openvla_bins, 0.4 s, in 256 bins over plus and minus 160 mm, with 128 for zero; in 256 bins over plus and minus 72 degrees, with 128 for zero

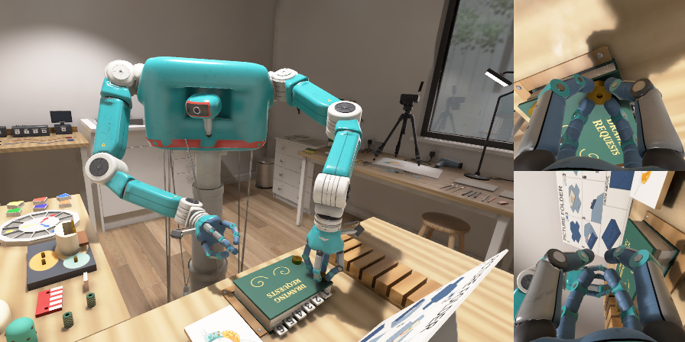R -64 181 669, 63 28 -72, 44 64 64, 20, tips 0 -17 123, 17 0 123, 0 17 123, -17 0 123. L 154 246 679, -4 95 29, 87 18 -46, 20, tips 0 17 124, 17 0 123, 0 -16 123, -17 0 123. Base. Camera 477, 5 -96 -29

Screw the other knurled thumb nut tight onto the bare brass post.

128 128 128 128 128 128 40 128 128 128 128 128 128 128 128 128 128 128 128 129 128 128 124 209 153 11 128 134 131 134 128 131 128 121 132 122 128 131 128 128 128
